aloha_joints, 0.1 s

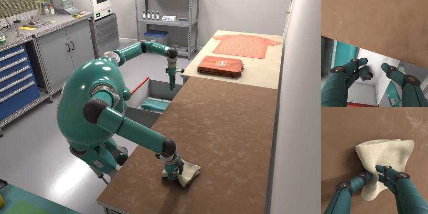R joints 74 123 -85 101 136 -50 -74, 369 -540 855, 21 27 -94, 59 73 35, 4, tips 0 -11 144, 12 9 146, -12 9 146. L joints 92 72 -57 112 -84 91 -42, 468 201 903, -2 -8 -100, -24 -97 9, 30, tips 0 24 146, 12 -23 147, -12 -23 147. Torso joints 405. Base. Camera 218 -1362 1738, 9 84 -53, 99 -12 -3
[1.613, 1.254, -1.000, 1.954, -1.466, 1.596, -0.740, 0.24, 0.000, 0.024, 0.146, 0.012, -0.023, 0.147, -0.012, -0.023, 0.147, 1.298, 2.150, -1.481, 1.769, 2.381, -0.871, -1.288, 0.03, 0.000, -0.011, 0.144, 0.012, 0.009, 0.146, -0.012, 0.009, 0.146, 0.405, 0.000, 0.000, 0.000]

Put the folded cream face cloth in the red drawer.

[1.613, 1.255, -1.000, 1.954, -1.466, 1.596, -0.740, 0.24, 0.000, 0.025, 0.145, 0.012, -0.024, 0.147, -0.012, -0.023, 0.146, 1.316, 2.192, -1.391, 1.794, 2.354, -0.959, -1.209, 0.00, 0.000, 0.019, 0.125, 0.012, -0.016, 0.132, -0.012, -0.015, 0.133, 0.405, 0.000, 0.000, 0.000]
